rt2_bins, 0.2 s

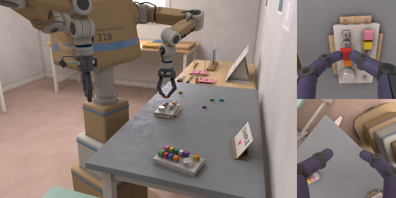R 283 -319 1062, 0 0 -100, -88 47 0, 42, tips 0 -30 146, 0 29 146. L 255 200 917, 0 0 -100, 94 34 0, 9, tips 0 12 145, 0 -13 146. Base. Camera 1040 -880 1378, -60 72 -34, 77 64 -1

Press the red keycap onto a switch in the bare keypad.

0 128 128 128 128 128 128 171 128 128 128 128 128 128 128 129 121 129 127 129 255 128 128 128 128 128 128 128 128 128
